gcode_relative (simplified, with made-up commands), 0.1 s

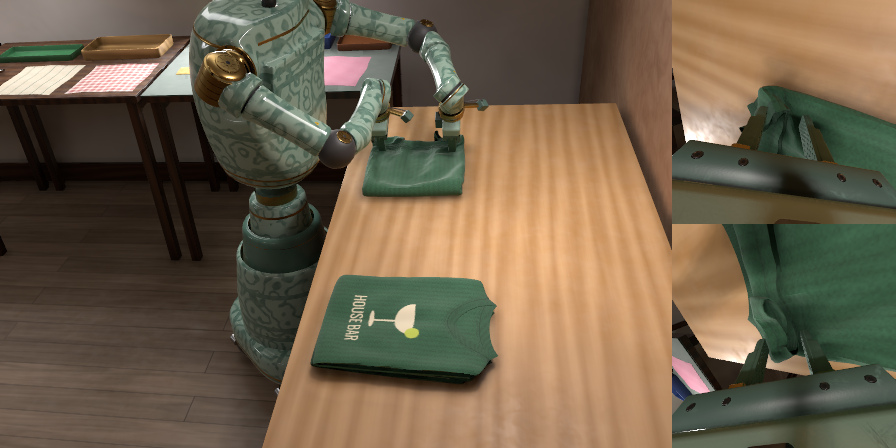R 270 194 47, -13 42 -90, 27 -86 -44, 44. L 463 250 45, -12 41 -90, 26 -86 -43, 44. Base. Camera 1043 -1460 993, -42 72 -56, 89 44 -10

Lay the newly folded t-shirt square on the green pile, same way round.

T1 G91 G1 X-1.7 Y5.8 Z0.9 A0.7 B0.3 C-0.2 S44.1
T2 G91 G1 X-1.6 Y6.0 Z0.5 A0.8 B0.0 C0.0 S44.0
